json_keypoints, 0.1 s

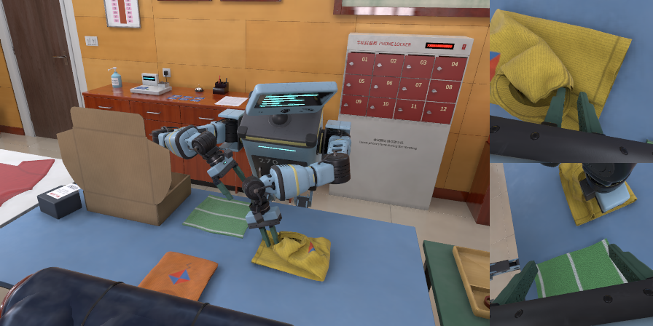R 500 -75 917, 0 61 -79, 98 -15 -11, 110. L 615 95 793, 8 37 -92, 3 -93 -37, 20. Base. Camera 1581 301 1536, -87 -28 -41, -31 95 1
{"right": {"points": [499.1, -148.6, 1011.8, 435.8, -65.4, 924.2, 563.5, -84.6, 909.9]}, "left": {"points": [605.4, 49.7, 904.0, 615.3, 75.8, 785.6, 614.1, 113.2, 800.6]}, "base": [0.0, 0.0, 0.000]}

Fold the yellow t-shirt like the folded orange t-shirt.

{"right": {"points": [499.0, -148.8, 1011.7, 435.5, -65.5, 924.1, 563.3, -84.8, 909.7]}, "left": {"points": [605.3, 45.1, 910.9, 615.2, 71.4, 792.5, 614.1, 108.7, 807.6]}, "base": [0.1, -0.1, 0.000]}
